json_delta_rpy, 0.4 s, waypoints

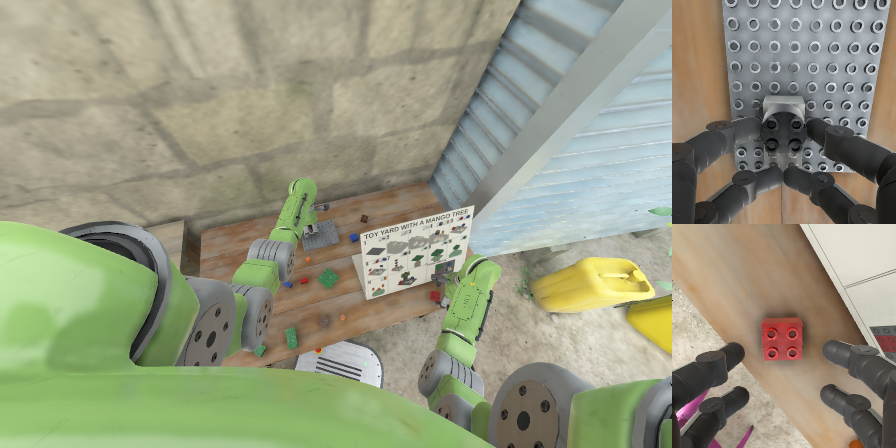R 415 -315 42, 0 0 -100, 100 -4 0, 54, tips 18 -35 146, 18 35 147, -18 35 147, -18 -35 147. L 562 255 51, 0 0 -100, -88 -48 0, 29, tips 19 22 146, 18 -23 146, -18 -7 141, -18 7 142. Base. Camera 101 18 891, 51 14 -85, 25 -97 0

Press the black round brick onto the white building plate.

{"right": {"position": {"x": -1.0, "y": -0.5, "z": 0.2}, "grip": 0.44, "thumb": {"thumb_x": 0.0, "thumb_y": -0.6, "thumb_z": 0.3}, "index": {"index_x": 0.0, "index_y": 0.3, "index_z": 0.1}, "middle": {"middle_x": 0.0, "middle_y": 0.3, "middle_z": 0.1}, "ring": {"ring_x": 0.0, "ring_y": -0.3, "ring_z": 0.0}}, "left": {"position": {"x": -0.3, "y": 0.0, "z": -0.4}, "rotation": {"roll": 0.1, "pitch": 0.0, "yaw": 0.0}, "grip": 0.35, "thumb": {"thumb_x": 0.0, "thumb_y": 7.1, "thumb_z": 0.0}, "index": {"index_x": 0.0, "index_y": -7.0, "index_z": 0.0}, "middle": {"middle_x": 0.0, "middle_y": -17.7, "middle_z": 4.3}, "ring": {"ring_x": 0.0, "ring_y": 17.7, "ring_z": 4.3}}, "base": {"forward": -0.1, "left": -0.3, "turn_left": 0.0}}
